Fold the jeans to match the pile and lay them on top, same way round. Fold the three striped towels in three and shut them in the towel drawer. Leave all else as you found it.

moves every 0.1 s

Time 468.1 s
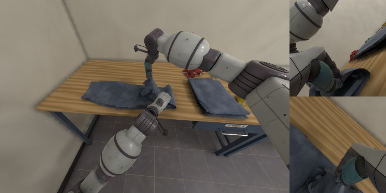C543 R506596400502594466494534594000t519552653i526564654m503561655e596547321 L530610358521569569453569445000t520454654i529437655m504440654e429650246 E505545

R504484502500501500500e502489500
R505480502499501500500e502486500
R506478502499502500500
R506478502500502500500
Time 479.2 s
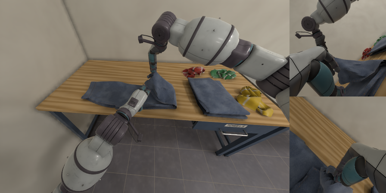C543 R512577391502599486490514598000t519552653i526564654m503561655e612539314 L498595346518567572460572443045t522475653i529410654m506409654e405647236 E505545

R500500500500499501500
hold
R500500500500500500500
L500500500
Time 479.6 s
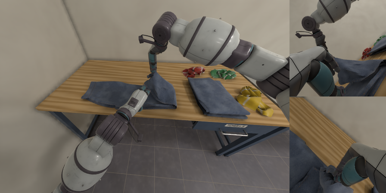C543 R512577391501599486489514598000t519552653i526564654m503561655e612540314 L498595346518567572460572443045t522475653i529410654m506409654e406647236 E505545

hold
hold
hold
hold
hold
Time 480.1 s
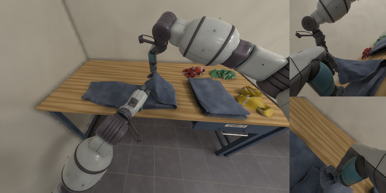C543 R512577391501599486489514598000t519552653i526564654m503561655e612540314 L498595346518567572460572443045t522475653i529410654m506409654e406647236 E505545

hold
hold
hold
hold
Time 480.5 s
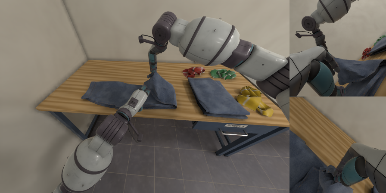C543 R512577391501599486489514598000t519552653i526564654m503561655e612540314 L498595346518567572460572443045t522475653i529410654m506409654e406647236 E505545

hold
hold
hold
hold
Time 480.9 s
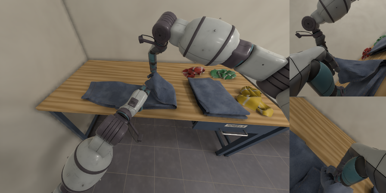C543 R512577391501599486489514598000t519552653i526564654m503561655e612540314 L498595346518567572460572443045t522475653i529410654m506409654e406647236 E505545

hold
hold
hold
hold
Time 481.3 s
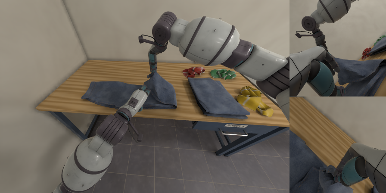C543 R512577391501599486489514598000t519552653i526564654m503561655e612540314 L498595346518567572460572443045t522475653i529410654m506409654e406647236 E505545

hold
R500499499500499500500 L496497505499503501500
R500498497501497500500 L492494511498506502500
R501497495502496500500 L486490519496509503500
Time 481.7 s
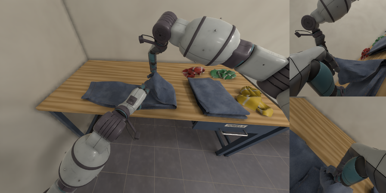C543 R512577391501599486488514598000t519552653i526564654m503561655e612540313 L497594348519568571458571443045t522475653i529410654m506409654e400644241 E505545

R501498493502495500500 L483488524495512504500
R501497493502494500500 L481487526495513505500
R501497493501493500500 L480489525494513505500
R502498492501494500500 L480491525494514504500
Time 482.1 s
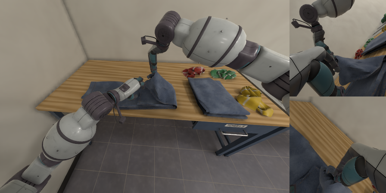C543 R513575388503599490479511597000t519552653i526564654m503561655e616540311 L490590358526575561443563447045t522475653i529410654m506409654e379626258 E505545

R502499492502494501500 L481493525494514504500
R502500492502494501500 L481496525494513504500
R502500492501494501500 L481497525494513504500
R502500492501494501500 L481499525494514504500
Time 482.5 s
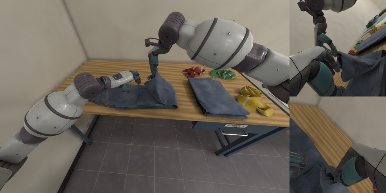C543 R513575385502600493471508595000t519552653i526564654m503561655e620541309 L482588368531581549430555455045t522475653i529410654m506409654e362604269 E505545

R502499492501494500500 L481499525494514504500
R502499492501495500500 L481500526495513504500
R502500493501495501500 L481499526495513504500
R502500493501495501500 L481500525494513504500
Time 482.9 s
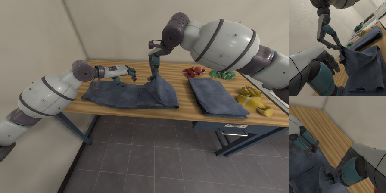C543 R514575382502600495463506593000t519552653i526564654m503561655e623542306 L474588378534587536419547466045t522475653i529410654m506409654e358591277 E505545

R502500492501494501500 L482500525494513504500
R502500492501494501500e508499494 L483501525494513505500
R502501492501494501500 L483502524495513505500
R502501492501494501500 L483502524495513505500
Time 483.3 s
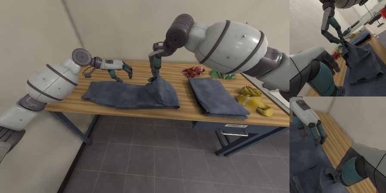C543 R515575378502600497455504589000t519552653i526564654m503561655e626542304 L466588388535591523410539479045t522475653i529410654m506409654e363588287 E505545

R502501491501495501500 L483502524494512505500e519487529
R502501492501495500500 L483503524494512505500e520485530
R502501492501494501500 L483504524495513506500
R501502491501494501500 L483506524495513506500
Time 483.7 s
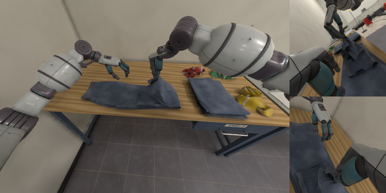C543 R516575375501600499449502586000t519552653i526564654m503561655e629544301 L460590396532594511406533492045t522475653i529410654m506409654e372583300 E505545

R502501492501495501500 L484505524495512506500
R502500493501496500500 L487506519495509505500
R501500495500497500500 L491504513497507504500
R500500497 L495502507
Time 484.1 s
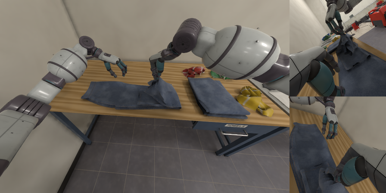C543 R516576372501600500443500582000t519552653i526564654m503561655e632545299 L453592404528596499404528506045t522475653i529410654m506409654e381577310 E505545

L498500502
L500500500500500501500
hold
hold
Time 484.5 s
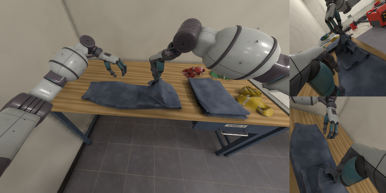C543 R516576372500600500442501582000t519552653i526564654m503561655e632545299 L452592406526597498404526508045t522475653i529410654m506409654e382577311 E505545

hold
hold
hold
R500500500501499500500
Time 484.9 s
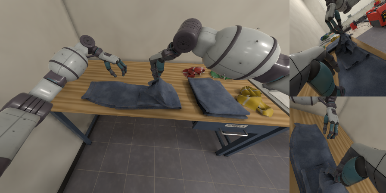C543 R516576372500600500443501582000t519552653i526564654m503561655e632545299 L452593406526597498404526508045t522475653i529410654m506409654e382577311 E505545

hold
R500500500500500500500
hold
hold
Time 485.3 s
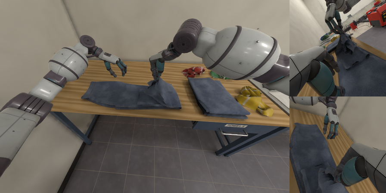C543 R516576372500600500442500582000t519552653i526564654m503561655e632545299 L452593406526597498404526508045t522475653i529410654m506409654e382577311 E505545

hold
hold
hold
hold
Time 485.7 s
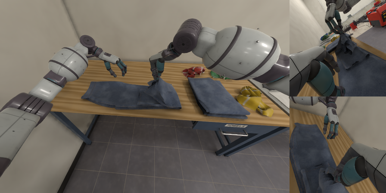C543 R516576372500600500442500582000t519552653i526564654m503561655e632545299 L452593406526597498404526508045t522475653i529410654m506409654e382577311 E505545

hold
hold
hold
hold
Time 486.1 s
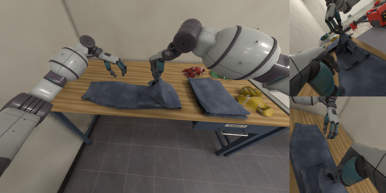C543 R516576372500600500442500582000t519552653i526564654m503561655e632545299 L452593406526597498404526508045t522475653i529410654m506409654e382577311 E505545

hold
hold
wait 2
L502501498498497499500
L504501496496494498500
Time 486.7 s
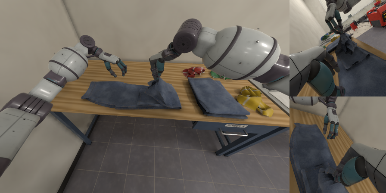C543 R516576372500600500442500582000t519552653i526564654m503561655e632545299 L453593405526596498404526506045t522475653i529410654m506409654e382577311 E505545

L507501494494490497500
L509501493493487496500
L510503492492486495500
L510502492491486495500
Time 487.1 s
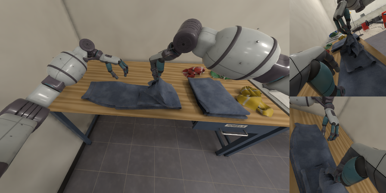C543 R516576372500600500442500582000t519552653i526564654m503561655e632545299 L457593402532595493406531486045t522475653i529410654m506409654e378581306 E505545

L510502492491486495500e487508485
L510502492492486495500
L510502492492486495500
L511503492492485495500
